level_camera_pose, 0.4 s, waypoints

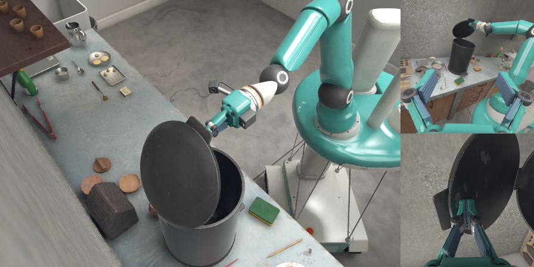R -6 562 422, -76 15 -63, 12 99 9, 0. L 750 548 478, -99 7 -10, -12 -24 96, 96. Camera 1094, -1 79 61, 100 1 0
R499641356424515437512599509000 L687637369401507490488476596096

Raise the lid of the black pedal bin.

R484638343423498436499600498000 L687637369401507490489476596096
